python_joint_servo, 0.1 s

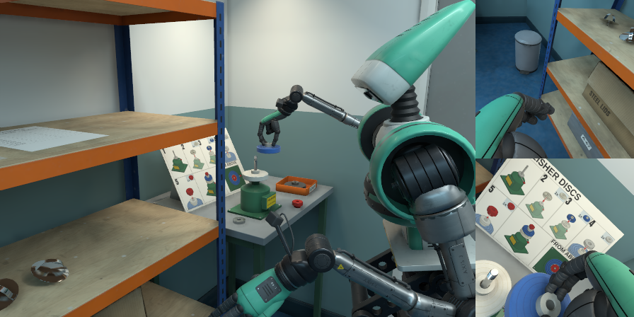R joints -9 78 42 108 67 -83 27, 467 -508 257, 0 -1 -100, 94 -34 0, 23, tips 15 28 124, 24 66 125, 6 65 125, -10 42 57, -22 41 52. L joints -18 5 21 144 15 -70 67, 416 303 76, 53 -47 -71, -53 -83 16, 96, tips 15 12 123, 21 -106 124, 4 -106 125, -13 -107 122, -28 -104 102. Torso joints 204. Base. Camera 247 1007 569, 22 -95 -24, -97 -22 0
right.servo_j([-0.150, 1.360, 0.741, 1.884, 1.177, -1.453, 0.477])
right.gripper.move(0.023)
right.move_thumb(0.015, 0.028, 0.124)
right.move_index(0.024, 0.066, 0.125)
right.move_middle(0.006, 0.065, 0.125)
right.move_ring(-0.010, 0.042, 0.057)
right.move_little(-0.022, 0.041, 0.052)
left.servo_j([-0.308, 0.094, 0.365, 2.511, 0.270, -1.215, 1.170])
left.gripper.move(0.096)
left.move_thumb(0.015, 0.012, 0.123)
left.move_index(0.021, -0.106, 0.124)
left.move_middle(0.004, -0.106, 0.125)
left.move_ring(-0.013, -0.107, 0.122)
left.move_little(-0.028, -0.104, 0.102)
torso.move(0.204)
base.move(0.000, 0.000, 0.000)

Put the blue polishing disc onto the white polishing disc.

right.servo_j([-0.137, 1.556, 0.644, 1.884, 1.294, -1.366, 0.612])
right.gripper.move(0.007)
right.move_thumb(0.016, 0.040, 0.121)
right.move_index(0.023, 0.059, 0.124)
right.move_middle(0.006, 0.059, 0.123)
right.move_ring(-0.010, 0.043, 0.056)
left.servo_j([-0.308, 0.094, 0.366, 2.510, 0.272, -1.215, 1.169])
